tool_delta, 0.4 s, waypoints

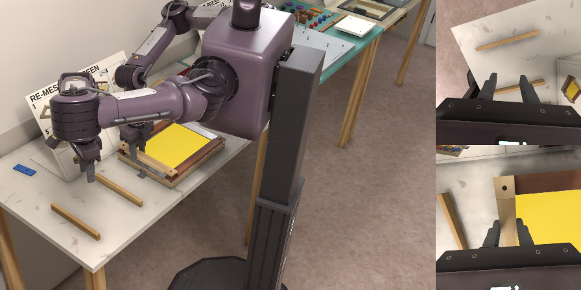R -194 1067 1329, 0 100 0, 59 0 81, 29. L -304 964 1097, 0 100 0, -56 0 83, 42. Base. Camera 1131, 4 61 79, 100 -7 0

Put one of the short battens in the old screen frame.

R500499504500500501471 L501500500500500500500 B500500500
